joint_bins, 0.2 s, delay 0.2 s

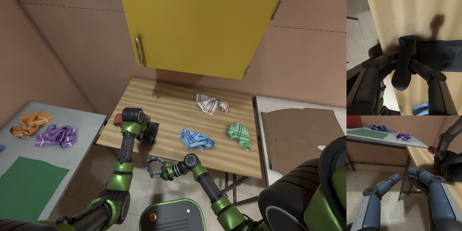R joints -18 -17 95 72 -80 -13, 367 80 800, 48 85 -21, 87 -42 26, 14, tips 0 -16 145, 12 15 147, -12 15 147. L joints -15 10 100 8 -84 163, 521 96 829, -18 13 -98, 81 -54 -22, 13, tips 0 14 144, 12 -16 146, -12 -16 146. Torso joints 600. Base. Head -9 54. Camera 104 -11 1595, 57 -9 -81, -15 -99 0

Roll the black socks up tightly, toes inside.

128 128 128 128 128 128 28 128 128 128 128 128 128 128 128 128 124 142 106 121 115 130 0 128 128 128 128 128 128 128 128 128 128 128 128 128 128 128
